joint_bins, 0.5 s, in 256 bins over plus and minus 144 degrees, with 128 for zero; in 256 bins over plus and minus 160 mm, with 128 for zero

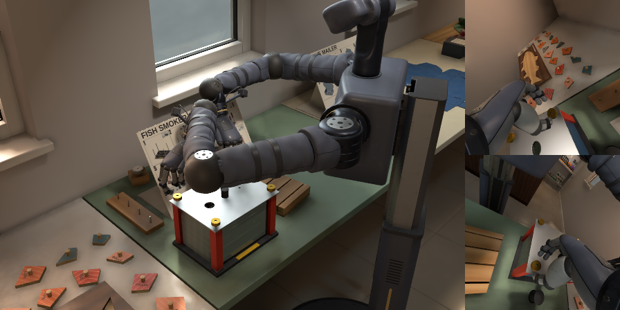R joints 81 18 -83 91 115 -79 -69, 411 41 208, 0 0 -100, -75 66 0, 36, tips 14 21 125, 24 72 125, 6 72 125, -10 40 66, -22 39 60. L joints 89 44 -92 114 61 -114 131, 505 243 223, 0 0 -100, -41 -91 -1, 35, tips 15 -22 124, 24 -72 125, 6 -72 125, -10 -40 66, -22 -39 60. Torso joints 755. Base. Camera -74 1307 1062, 30 -79 -53, -94 -35 -1

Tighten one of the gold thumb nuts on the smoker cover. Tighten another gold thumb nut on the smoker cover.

127 128 128 128 128 128 128 95 128 128 128 128 128 128 128 128 128 128 128 128 128 128 128 128 127 124 127 128 130 130 94 128 128 128 128 128 128 128 128 128 128 128 128 128 128 128 133 128 128 128
